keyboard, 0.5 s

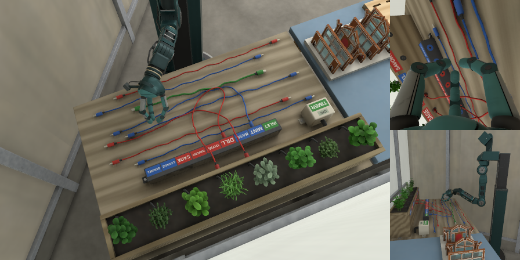R -195 985 435, -1 70 -71, 60 58 56, 19, tips 0 -18 152, 16 9 153, -15 9 152. Base. Camera 1057, -4 93 37, 100 4 0

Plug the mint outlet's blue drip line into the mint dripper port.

> a78 f13 w16 i8 e13 j19
